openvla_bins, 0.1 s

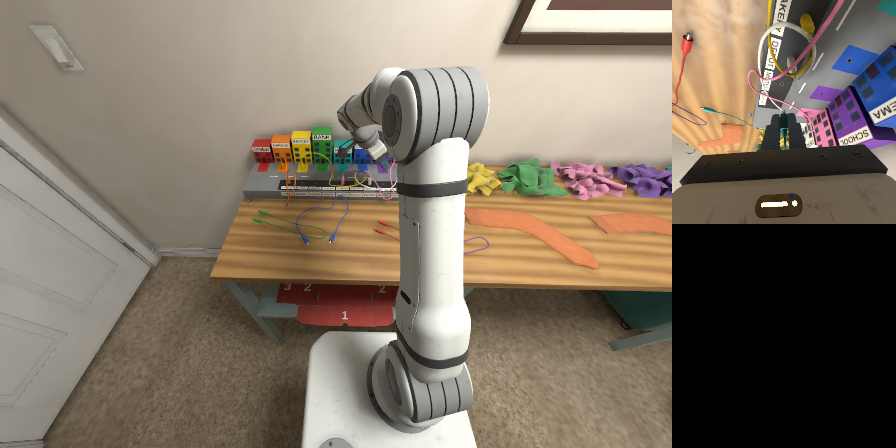R 164 -201 763, 53 41 75, -33 -71 62, 11. Base. Camera 578, 0 -65 -76

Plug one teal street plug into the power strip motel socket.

128 135 135 127 128 128 0 128 128 128
